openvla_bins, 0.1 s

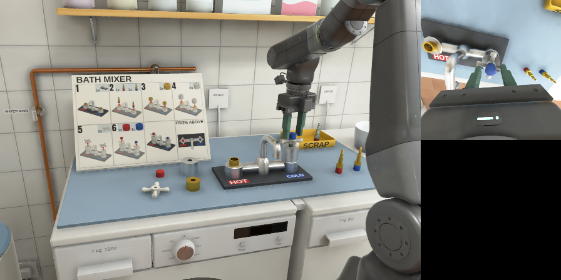R 246 -21 1001, -3 93 36, 85 -16 51, 44. Base. Camera 471, 3 -93 -36

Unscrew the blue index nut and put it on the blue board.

128 128 128 128 128 128 9 128 128 128
